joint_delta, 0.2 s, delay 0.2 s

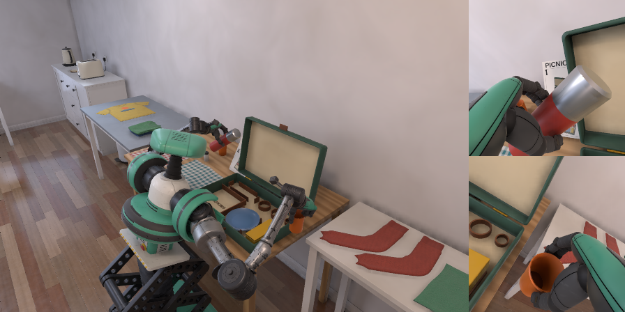R joints 123 110 -77 124 100 -77 19, 419 -401 183, 1 18 -98, 100 1 1, 52, tips 15 13 124, 24 80 125, 6 79 125, -10 43 56, -22 42 51. L joints 101 55 -45 132 51 -108 90, 522 184 281, 45 -18 -87, -80 -50 -32, 49, tips 16 -14 124, 24 -78 125, 6 -79 125, -10 -43 56, -22 -42 51. Torso joints 116. Base. Camera -393 -1003 973, 56 68 -47, 77 -64 -1

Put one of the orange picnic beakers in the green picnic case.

R499500499500500501500485t501521497i499490499m500490498r500500500l501500500 L537399346461474496442485t503470493i499515498m499514496r500501501l500500500 B500500500
